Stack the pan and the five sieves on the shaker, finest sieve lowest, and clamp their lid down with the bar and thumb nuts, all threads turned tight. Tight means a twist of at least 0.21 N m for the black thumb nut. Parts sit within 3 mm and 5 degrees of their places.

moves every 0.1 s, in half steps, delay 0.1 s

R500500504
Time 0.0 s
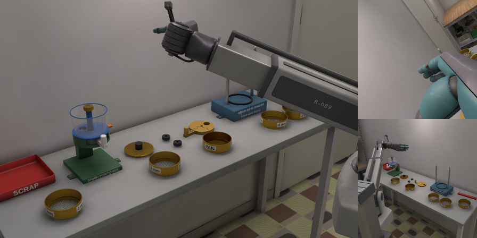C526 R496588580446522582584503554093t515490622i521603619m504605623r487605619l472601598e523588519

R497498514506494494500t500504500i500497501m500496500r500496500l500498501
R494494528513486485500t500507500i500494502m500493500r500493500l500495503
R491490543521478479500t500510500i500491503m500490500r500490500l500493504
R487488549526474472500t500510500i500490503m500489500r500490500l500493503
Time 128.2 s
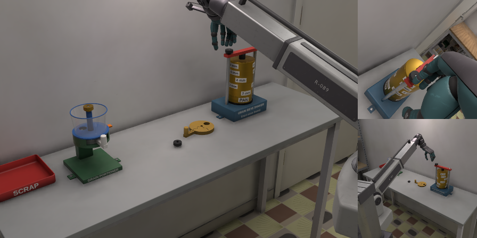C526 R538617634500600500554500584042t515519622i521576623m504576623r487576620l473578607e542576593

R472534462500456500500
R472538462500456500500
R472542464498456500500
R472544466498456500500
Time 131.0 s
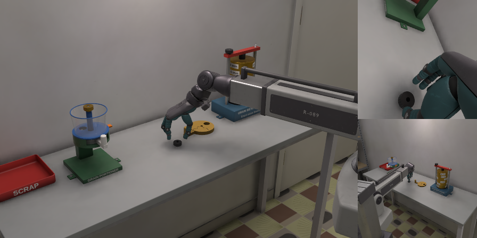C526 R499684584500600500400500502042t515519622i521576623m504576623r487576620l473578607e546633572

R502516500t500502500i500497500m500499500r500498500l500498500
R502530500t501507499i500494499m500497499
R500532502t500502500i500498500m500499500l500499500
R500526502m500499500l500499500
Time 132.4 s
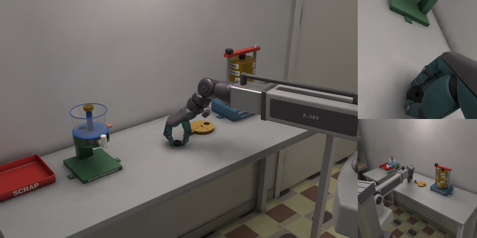C526 R499691584500600500400500502023t516530622i521568623m504568624r487572620l473576607e546639572

Rt501510498i500495499m501490497l501498500
Rt501513496i500495499m501490497
Rt501516495i500495499
Rt500517495l500499500
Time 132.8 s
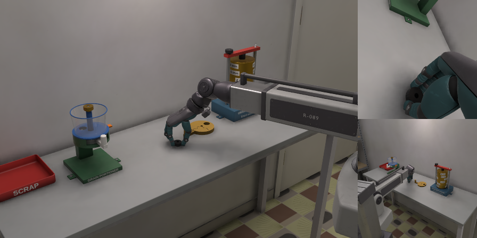C526 R499691584500600500400500502021t517529623i522565623m504565624r487572620l473573607e546639572

hold
hold
R500486502
R500470502
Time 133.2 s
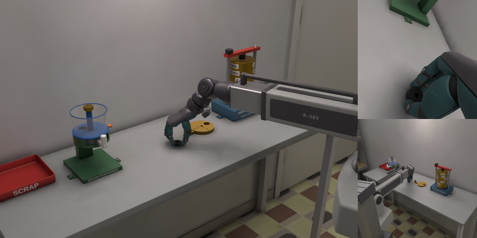C526 R499690584500600500400500502020t517530623i522565623m504565625r487572620l473572607e546639572

R500464502
R500468500
R498482500
hold
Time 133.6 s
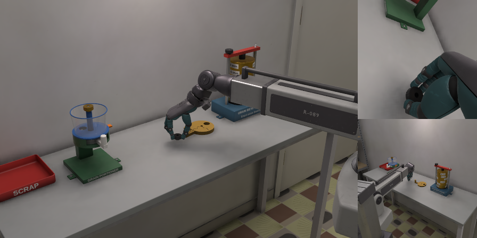C526 R499683584500600500400500502020t517530623i522565623m504566625r487572620l473572607e546633572

R500500502
hold
hold
hold
R513476509502502500500
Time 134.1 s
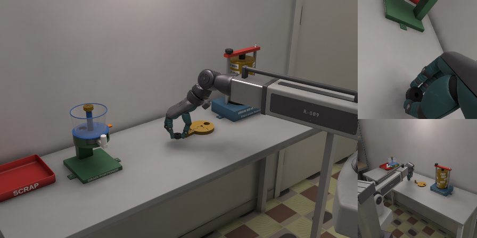C526 R499683584500600500400500502020t517530623i522565623m504566625r487572620l473572607e546633572

R529450518502504500500
R548436529502508500500
R562434538502510500500
R571434542502510500500
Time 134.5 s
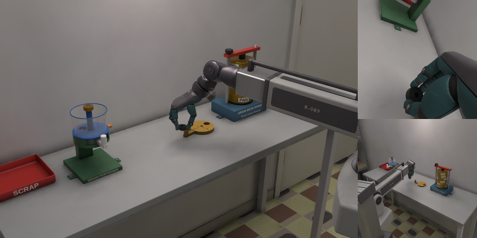C526 R505674588500600501400500505020t517530623i522565623m504566625r487572620l473572607e552625573

R573436544504510498500
R571438546504510498500
R571438546504510498500
R571436546502510498500
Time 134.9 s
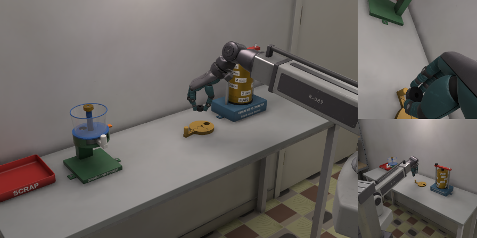C526 R521660597500600504401500513020t517530623i522565623m504566625r487571620l473572607e566614577

R569436548502510498500
R567436550504510498500
R567438550504510498500
R565440554504510498500
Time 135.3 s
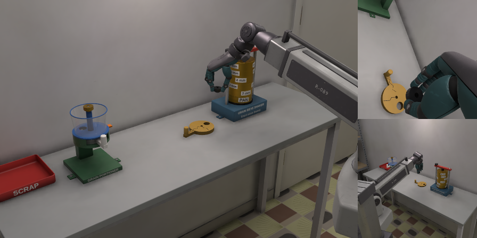C526 R537646607501600506402500520020t517530623i522565623m504566625r487571620l473572607e578602583

R564440560504510498500
R562444564502510498500
R558448569500508498500
R555452575500508498500
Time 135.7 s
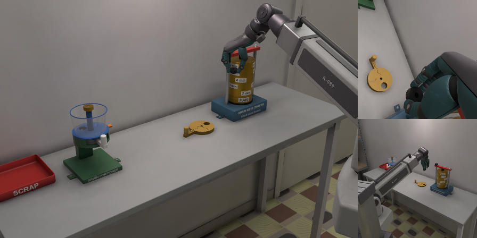C526 R551633619502600508404500528020t517530623i522565623m504566625r487571620l473572607e589591591

R553458581502508498500
R549462585500508500500
R544466589498508500500
R540472594498506500500
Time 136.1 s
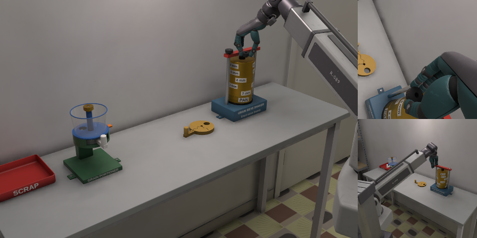C526 R564623636503600508406500533020t517530623i522565623m504566625r487571620l473572607e597582606

R538476596498506500500
R536480596498504500500
R532488592498504500500
R525500575498504500500
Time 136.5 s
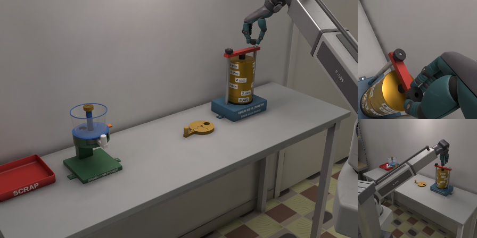C526 R573617657503600505407501537020t517530623i522565623m504566625r487571620l473572607e604576626

R515510551
R506510526
hold
R498500500
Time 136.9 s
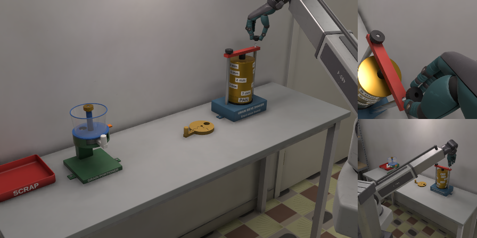C526 R577618669502600504408501538020t517530623i522565623m504566625r487571620l473572607e607576637

hold
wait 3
R496500498
hold
hold
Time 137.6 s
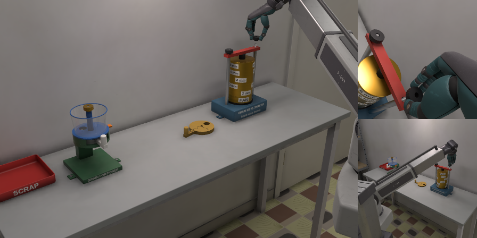C526 R577618669502600504408501538020t517530623i522565623m504566625r487571620l473572607e607576637

hold
R498510500
R498520500498500500500
R498518500
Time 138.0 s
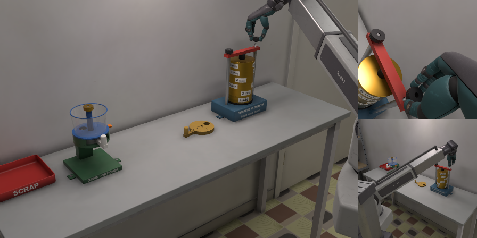C526 R577620669502600504408501538020t517530623i522565623m504566625r487571620l473572607e607577637

R498514502
R498514500
R498518500
R498518502500500500500
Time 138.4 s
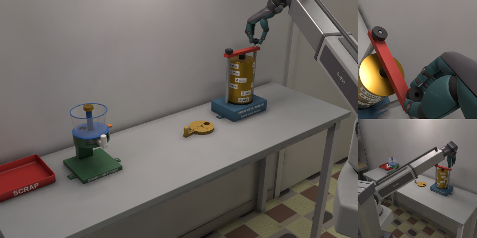C526 R577622669502600504408500538020t517530623i522565623m504566625r487571620l473572607e607579637

Rt497504498i499495499l500499500
Rt497506497i498495499
Rt497508496
R500500500500504500500t499511496i498495499
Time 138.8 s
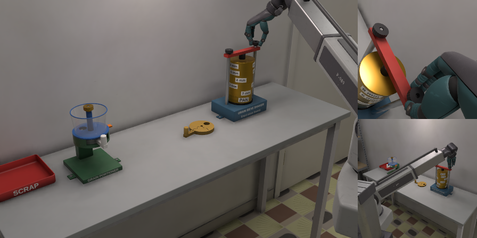C526 R576624669502600503408500538021t515529622i521564623m504566625r487571620l473571607e607581637

R500498500500516500500t500515495i499495499
R498498500500532500500t500517495i500495499l501499500
R498500500500554500500
R496500502502574500500
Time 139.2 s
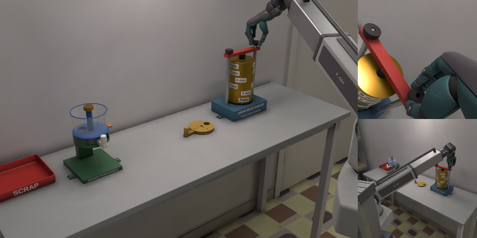C526 R576624669502600503416501554020t515530622i520565623m504566625r487571620l474571607e606581634

R496500502502588500500t498503500i501494499
R496498502502594500500t498505500i501494499
R498498502502596500500t498507499
R498498500502596500500t499511498
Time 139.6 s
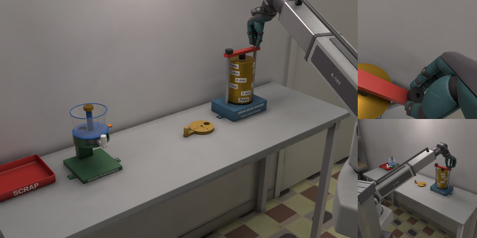C526 R576624670503600500468501595021t514529623i522564623m504566625r487571620l474570607e596582623

R498498500500596500500t499514496i499495499
R498498502500596498500t500516495i498495499
R500500502500596498500
R500500500500590498500
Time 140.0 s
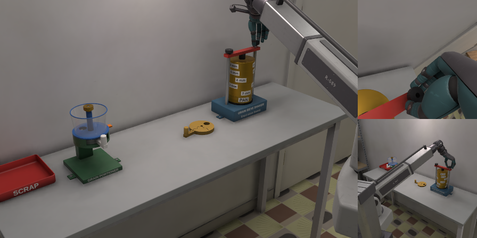C526 R576624670503600498539501592021t515530623i521565623m504567625r487571620l474570607e579582622

R500500500500556498500
R500498500500520498500
R500498498
hold
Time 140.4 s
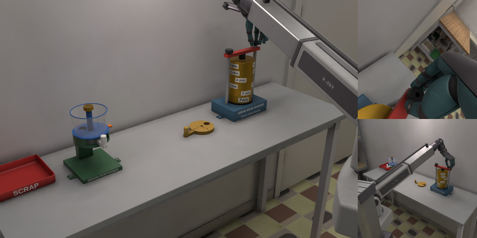C526 R576624670503600497568500573021t515531623i521566623m504567625r487571620l474570607e569581628

Rt498502499i499495499m500491497
R500500498500496500500t499501500i500498500m500497499
R500500498500490500500t500501500i500501500m500501500
R500500498498480500500t500501500r500501500l500501500
R498500498498466500500t500500499i500501500m500501500r500502500l500502500
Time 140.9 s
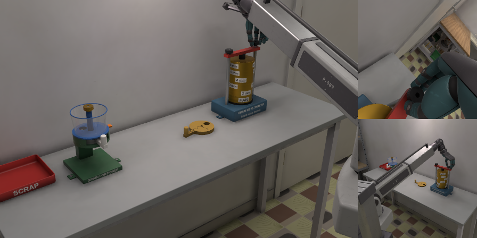C526 R576624670503600498566500575023t516529623i521566623m504568625r487571620l474570607e569581627

R498500496500440502500t500499500i500501500m500501500
R500500496500414502500t499497500i500504500m500503500r500504500l500504500
R502498496500402502500t499494500i500510500m500506499r500506500l500506500
R500498498500400502500t499492499i500510499m500507498r500508500l499508499
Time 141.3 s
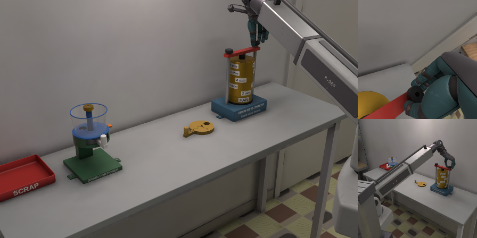C526 R576624670503600498529501596027t516528623i521569624m504570626r487574620l474573607e579582622

R500500500500400502500i500505499m500504498l499505499
R502500500500402502500t500497499i500499499m500500498r500502500l499501500
R502498502498402504500i500496499r500499500
R500498502498400504500r500497500l499498501
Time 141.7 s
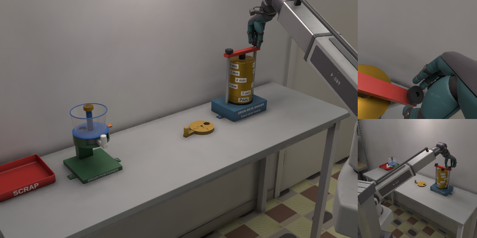C526 R576624669503600500457501590040t515521622i521577623m504576623r487581620l473580607e597582624

R500498502498400504500l500497500
R500498502498408502500r500497500
R500498504498442502500r500497500l500499500
R498498502498478502500r500497500l500498501
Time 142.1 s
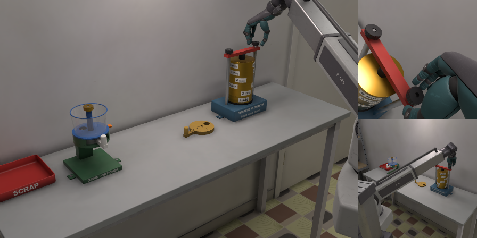C526 R577624669501600500408501540038t515521622i521574623m504574623r487578620l473576607e607581639

Rr500497500
Rl500500501
R496500500
R486500499
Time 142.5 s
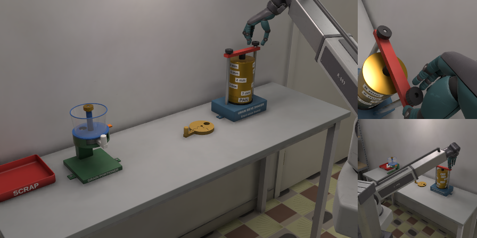C526 R577623669500600500405500531038t515521622i521574623m504574623r487575620l473575608e608581642

R474500498
R469500492
R467500490t500501500
R464500498
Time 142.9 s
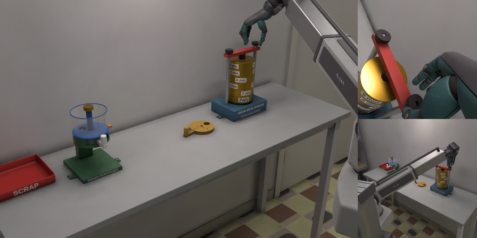C526 R573623669500600500405500531042t515517622i521574623m504574623r487575620l472576607e605581641

R465500512t500507499
R476502526t499509499
R488502535
R506502538t493506499
